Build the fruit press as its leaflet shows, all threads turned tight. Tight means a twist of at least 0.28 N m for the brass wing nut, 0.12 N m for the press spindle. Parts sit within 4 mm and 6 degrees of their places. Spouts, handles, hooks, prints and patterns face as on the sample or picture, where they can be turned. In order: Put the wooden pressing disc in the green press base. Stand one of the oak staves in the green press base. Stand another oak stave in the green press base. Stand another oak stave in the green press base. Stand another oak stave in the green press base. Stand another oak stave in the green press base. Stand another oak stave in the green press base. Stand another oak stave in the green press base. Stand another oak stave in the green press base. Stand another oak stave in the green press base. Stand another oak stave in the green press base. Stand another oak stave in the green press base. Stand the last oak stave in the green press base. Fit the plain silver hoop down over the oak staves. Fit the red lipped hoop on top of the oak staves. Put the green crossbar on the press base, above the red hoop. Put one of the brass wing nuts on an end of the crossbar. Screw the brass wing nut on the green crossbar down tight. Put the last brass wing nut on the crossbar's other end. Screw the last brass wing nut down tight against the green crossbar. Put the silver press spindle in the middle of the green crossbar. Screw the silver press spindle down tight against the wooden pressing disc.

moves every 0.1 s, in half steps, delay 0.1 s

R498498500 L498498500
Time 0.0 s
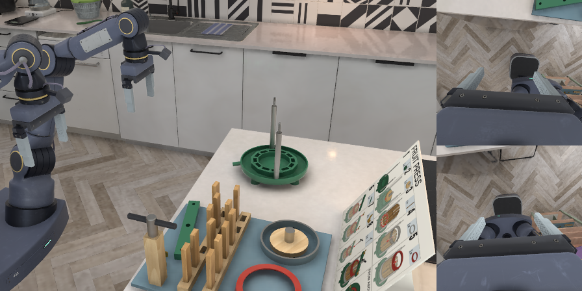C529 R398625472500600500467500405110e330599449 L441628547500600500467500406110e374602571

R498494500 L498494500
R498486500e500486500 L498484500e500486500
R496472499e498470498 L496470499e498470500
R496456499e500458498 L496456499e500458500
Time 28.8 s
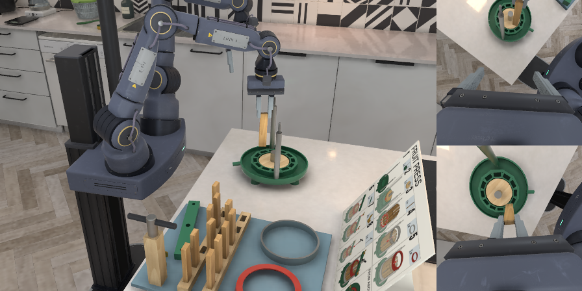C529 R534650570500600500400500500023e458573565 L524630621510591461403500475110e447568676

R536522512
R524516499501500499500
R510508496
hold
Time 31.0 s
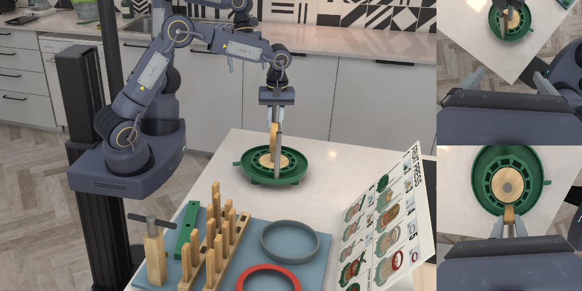C529 R543661574500600500400500504023e468580569 L524630621510591461403500475110e447568676

hold
hold
R499500499499500499512
hold
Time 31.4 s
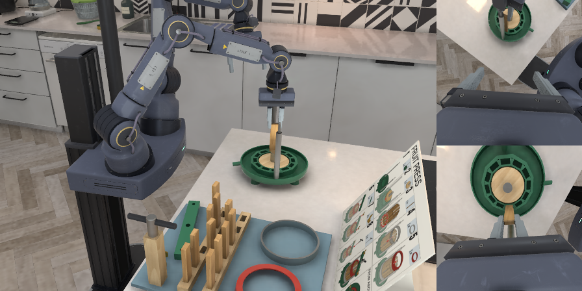C529 R543662573500600500400500504023e468580569 L524630621510591461403500475110e447568676

hold
R497500497500500500500
hold
hold
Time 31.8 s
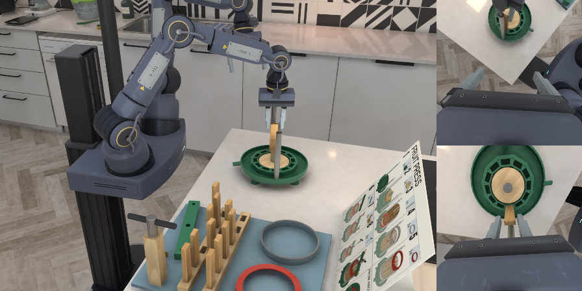C529 R543662573500600500400500504035e468581569 L524630621510591461403500475110e447568676

R497496500
R497494500
R499486499
R497478497
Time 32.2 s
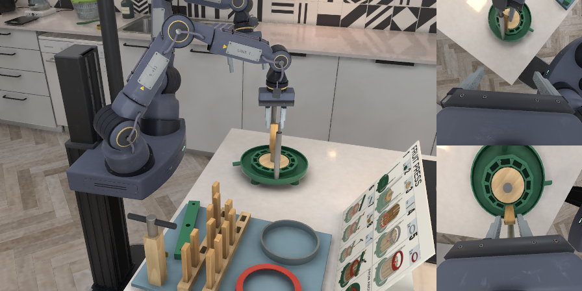C529 R543662573500600500400500504035e468580569 L524630621510591461403500475110e447568676

R492470491
R485464481
R470470457497494500500e471476484
R454480431494484500500e461468473
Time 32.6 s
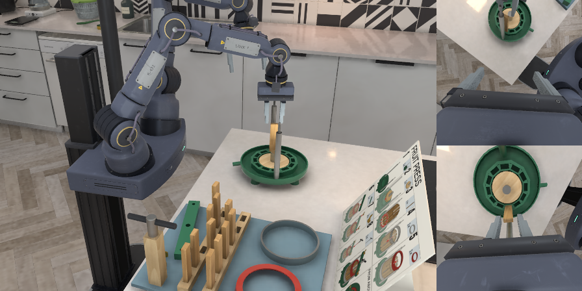C529 R541656571500600500400500504035e466578567 L524630621510591461403500475110e447568676

R442492409492470500500e452462460
R436496400489458500500
R434498398486452497500
R436496400485450495500
